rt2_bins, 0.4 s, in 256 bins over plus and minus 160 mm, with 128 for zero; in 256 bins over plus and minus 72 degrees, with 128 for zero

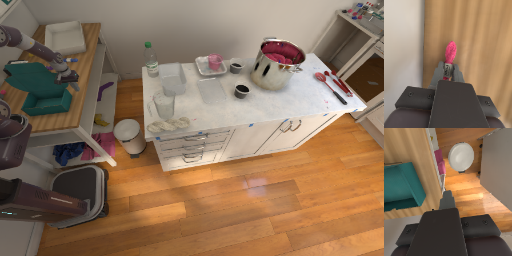R 428 -343 139, 0 0 -100, -8 -100 0, 0. L 596 222 37, 37 2 -93, -18 -98 -9, 23. Base. Camera -510 -816 907, 51 -18 -84, -27 -96 4

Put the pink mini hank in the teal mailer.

0 127 128 128 128 128 128 255 98 107 182 123 129 135 217 128 128 128
